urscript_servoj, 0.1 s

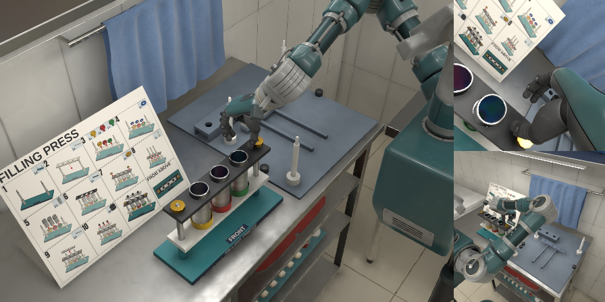R joints 120 19 -108 118 73 -70 95, 466 80 205, 0 0 -100, 99 16 0, 41, tips 22 17 124, 24 73 126, 7 74 125, -10 40 66, -21 39 60. Torso joints 638. Base. Camera -120 808 1036, 48 -55 -68, -76 -65 -1
servoj([2.1003, 0.3241, -1.8933, 2.0558, 1.2788, -1.2167, 1.6646])
rq_move(145)
set_thumb([0.022, 0.017, 0.124])
set_index([0.024, 0.073, 0.126])
set_middle([0.007, 0.074, 0.125])
set_ring([-0.010, 0.040, 0.066])
set_little([-0.021, 0.039, 0.060])
set_torso([0.638])
set_base([0.000, 0.000, 0.0000])

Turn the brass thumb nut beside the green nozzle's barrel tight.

servoj([2.0965, 0.3633, -1.9042, 2.0603, 1.2671, -1.2062, 1.6343])
rq_move(159)
set_thumb([0.018, 0.023, 0.124])
set_index([0.024, 0.074, 0.126])
set_ring([-0.010, 0.040, 0.065])
set_little([-0.021, 0.039, 0.059])
